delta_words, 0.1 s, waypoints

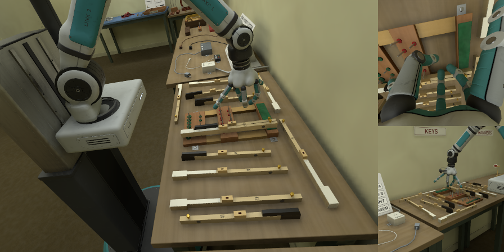R 147 440 671, 9 99 5, 42 1 -91, 26, tips 0 -21 146, 112 -37 130, 12 17 147, -12 17 146, -112 -36 130. Base. Camera 537, -11 61 78, 98 17 0

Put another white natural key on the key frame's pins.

R right 55 away 70 tipnear 1 ccw 23 tipleft 1 open 1i501500499m500500500r500500499l500500500 B500500500
